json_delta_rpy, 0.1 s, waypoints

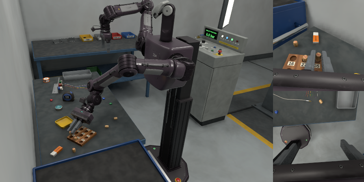R 283 -433 276, 0 0 -100, 0 -100 0, 110. L 655 128 48, 73 51 -45, 57 -82 0, 15. Base. Camera 757 1051 775, -39 -78 -48, -90 43 5

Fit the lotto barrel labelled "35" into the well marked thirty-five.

{"right": {"position": {"x": 0.6, "y": 1.0, "z": 0.3}, "rotation": {"roll": -0.1, "pitch": 0.0, "yaw": 0.0}}, "left": {"position": {"x": 0.7, "y": 2.1, "z": -15.4}, "rotation": {"roll": -0.1, "pitch": 0.5, "yaw": 0.0}, "grip": 0.00}, "base": {"forward": 0.2, "left": -0.6, "turn_left": 0.0}}
